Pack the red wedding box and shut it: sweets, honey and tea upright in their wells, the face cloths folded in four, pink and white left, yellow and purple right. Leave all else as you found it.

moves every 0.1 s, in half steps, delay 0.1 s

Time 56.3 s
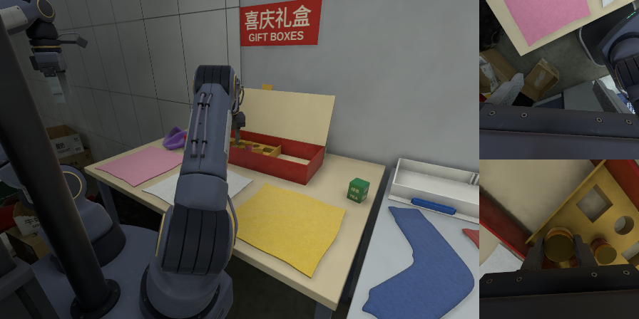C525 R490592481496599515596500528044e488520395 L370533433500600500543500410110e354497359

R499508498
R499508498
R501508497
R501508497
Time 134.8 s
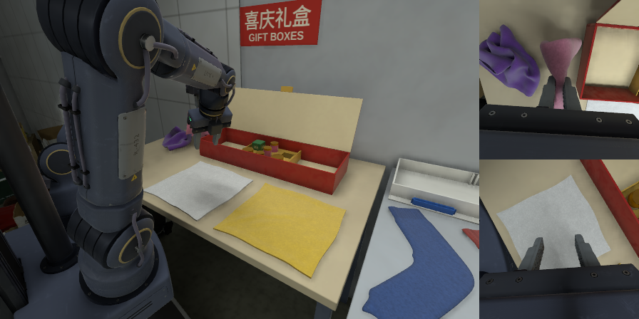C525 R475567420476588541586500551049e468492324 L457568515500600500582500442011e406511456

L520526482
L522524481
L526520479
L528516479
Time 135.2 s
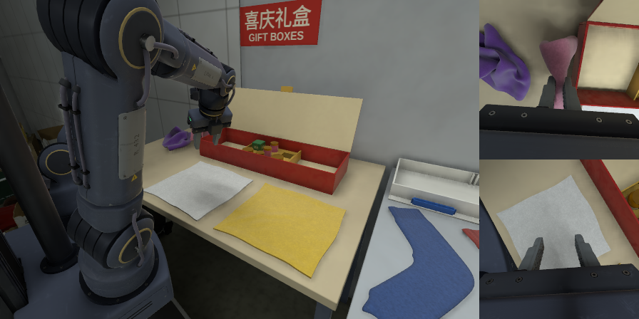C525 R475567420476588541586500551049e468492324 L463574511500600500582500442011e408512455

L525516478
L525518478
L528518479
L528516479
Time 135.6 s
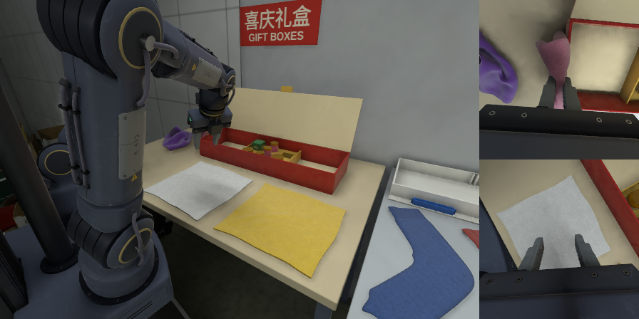C525 R475567420476588541586500551049e468492324 L469578507500600500582500442011e412513453

L527516477
L527518477
L528518479
L526518479
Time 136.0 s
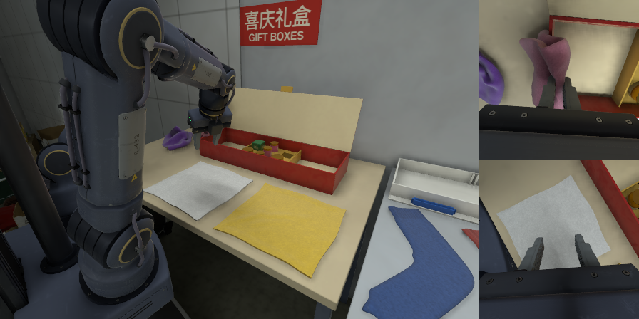C525 R475567420476588541586500551049e468492324 L474581503499600500582501442011e414514452

L526520479499500498500
L526518479
L524516480
L518512485500500500500
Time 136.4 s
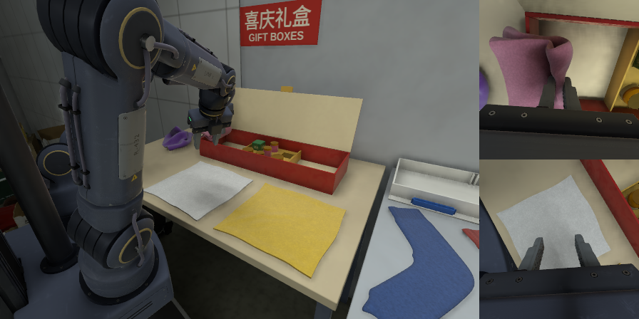C525 R475567420476588541586500551049e468492324 L481586498500600500582500442011e419517451

L509508491
L502502495
hold
hold
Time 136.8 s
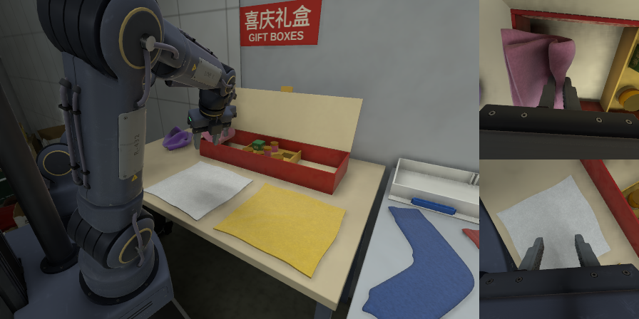C525 R475567420476588541586500551049e468492324 L482587497500600500582500443011e420517451

hold
hold
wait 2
L503500497
L506504495
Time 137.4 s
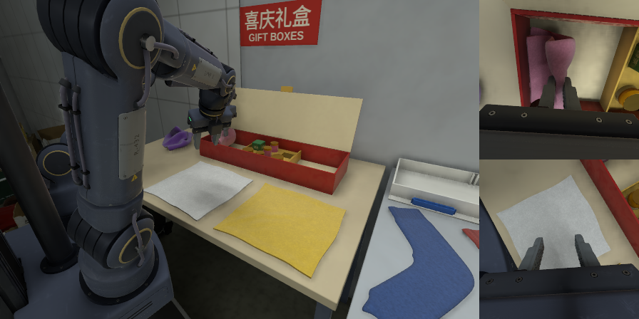C525 R475567420476588541586500551049e468492324 L483587497500600500582500443011e420518451

L514508492
L518510487
L522512486
L524514485
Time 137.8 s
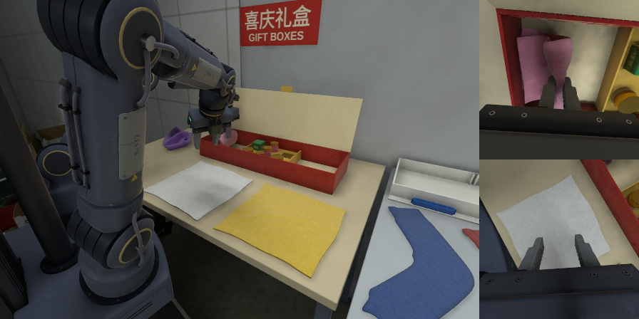C525 R475567420476588541586500551049e468492324 L487590495500600500582500443011e423520450

L522514486
L523516483
L521514484
L519516485
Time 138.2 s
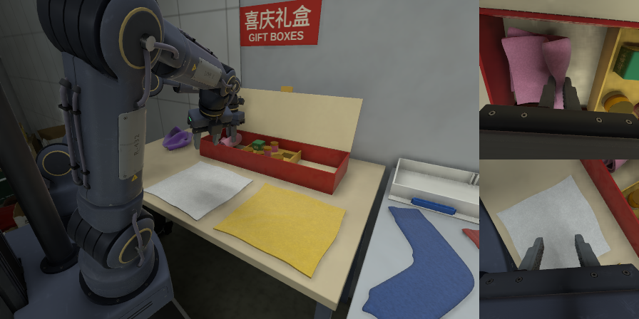C525 R475567420476588541586500551049e468492324 L492593492499600500582500443011e427523449

L520516486501500497500
L518516487
L518514485
L514512487
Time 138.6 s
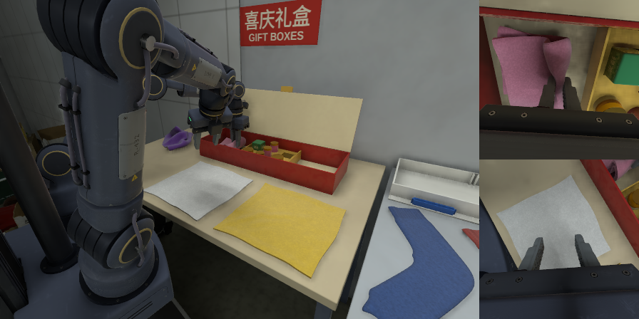C525 R475567420476588541586500551049e468492324 L496597489500600500582500443011e430526448

L511510491
L506506495
L503502497
hold
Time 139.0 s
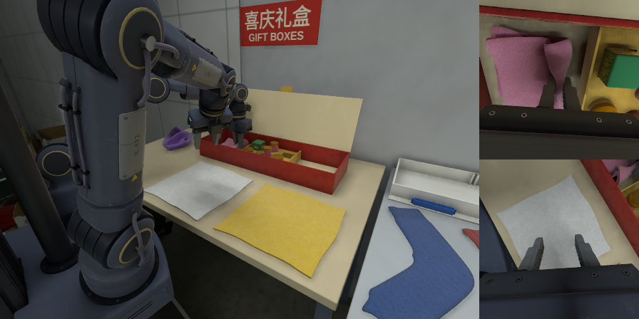C525 R475567420476588541586500551049e468492324 L498599488500600500582500443011e431527448

hold
hold
L498498501500500500523
hold
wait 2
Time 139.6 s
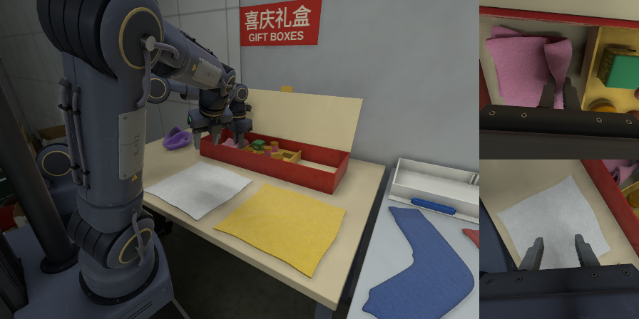C525 R475567420476588541586500551049e468492324 L498599488500600500582500443011e431527448

hold
hold
hold
hold
L497492499
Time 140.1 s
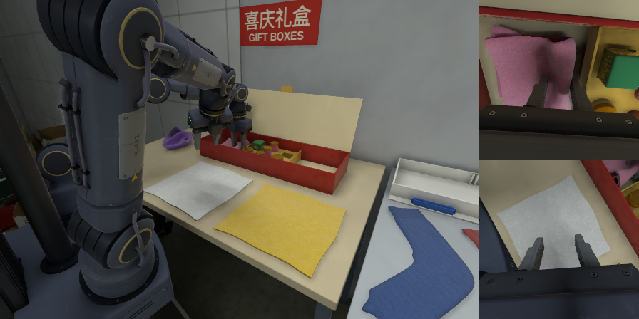C525 R475567420476588541586500551049e468492324 L498599488500600500582500443034e431527448

L499484498
L499474498
L499466498
L495458498
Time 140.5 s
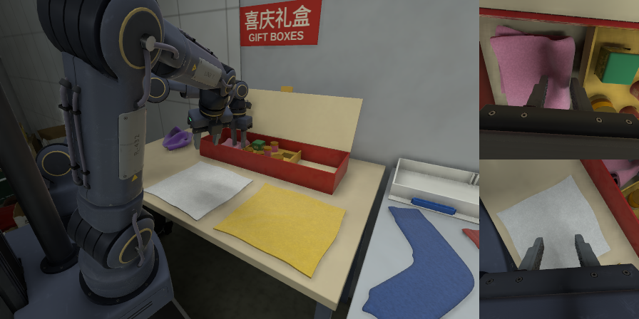C525 R475567420476588541586500551049e468492324 L498594488500600500582500443034e431527448

L489454500500500500506
L479452503
L472452506500500500512
L468452508
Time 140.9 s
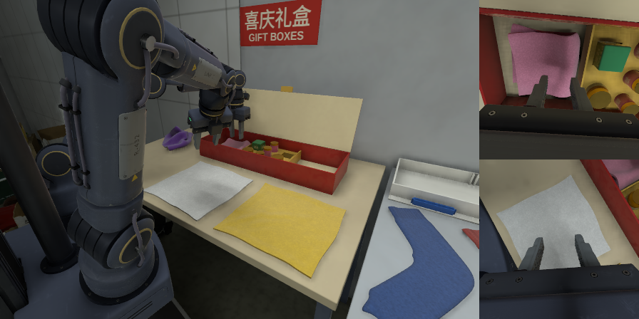C525 R475567420476588541586500551049e468492324 L496585488500600500582500443034e429524447

L468456506500500500514
L474466505
L482478504e496490495
L490490502
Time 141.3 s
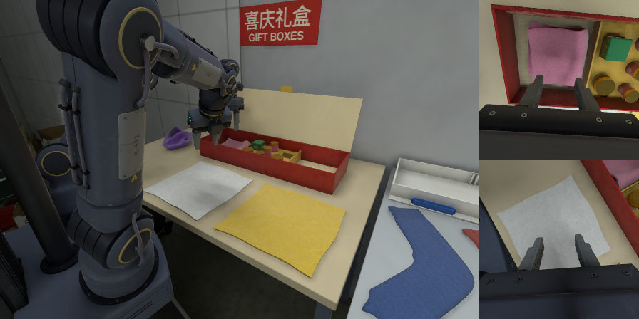C525 R475567420476588541586500551049e468492324 L490577490501600500582500443048e424518447

hold
L497498499
hold
L497498497
R500500496499498498500 L493498494500504500500
R503504492497498497500 L489498490500510500500
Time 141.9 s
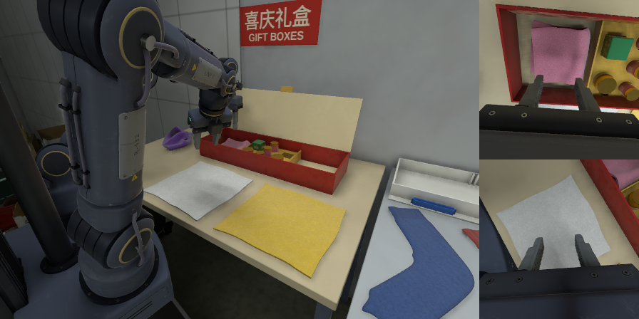C525 R475567420476588541586500551049e468492324 L489576489500600500582500442048e423516446

R508508488494496496500 L478500481500520500500
R510512484493492494500 L471498474500528500500
R511514482490490493500 L467498471500532500500
R513516481490490492500 L466498469500534500500
